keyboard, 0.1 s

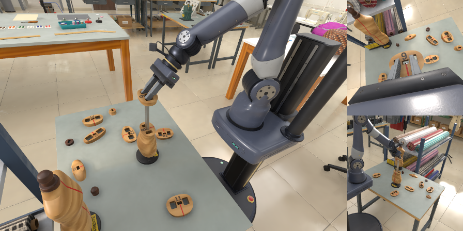R -64 350 520, -59 75 -31, -47 0 88, 27. Base. Camera 1448, 6 65 76, 100 -9 0

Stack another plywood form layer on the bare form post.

> f3 w1 x27
